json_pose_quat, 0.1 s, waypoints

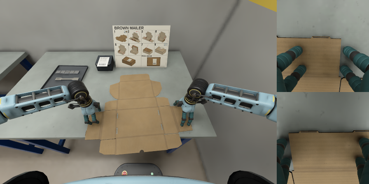R 413 -251 864, -1 0 -100, -100 -9 1, 112, tips 19 -66 131, 19 66 131, -19 66 131, -19 -66 131. L 396 246 866, -3 0 -100, 100 9 -3, 64, tips 19 40 132, 19 -40 131, -19 -37 131, -19 39 131. Base. Head 0 52. Camera 128 -1 1434, 61 0 -79, 0 -100 0
{"right": {"position": [0.413, -0.251, 0.864], "rotation": [0.005, 0.737, -0.676, -0.005], "gripper": 0.112, "thumb": [0.019, -0.066, 0.131], "index": [0.019, 0.066, 0.131], "middle": [-0.019, 0.066, 0.131], "ring": [-0.019, -0.066, 0.131]}, "left": {"position": [0.396, 0.246, 0.866], "rotation": [0.011, -0.675, -0.737, 0.012], "gripper": 0.064, "thumb": [0.019, 0.040, 0.132], "index": [0.019, -0.040, 0.131], "middle": [-0.019, -0.037, 0.131], "ring": [-0.019, 0.039, 0.131]}, "base": [0.000, 0.000, 0.000], "head": [-0.001, 0.909]}

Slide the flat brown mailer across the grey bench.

{"right": {"position": [0.365, -0.258, 0.864], "rotation": [0.006, 0.720, -0.694, -0.007]}, "left": {"position": [0.373, 0.243, 0.861], "rotation": [0.011, -0.693, -0.721, 0.012], "gripper": 0.062, "thumb": [0.019, 0.039, 0.132], "index": [0.019, -0.039, 0.131], "middle": [-0.019, -0.040, 0.132], "ring": [-0.019, 0.038, 0.131]}, "base": [0.000, 0.000, 0.001], "head": [0.007, 0.904]}
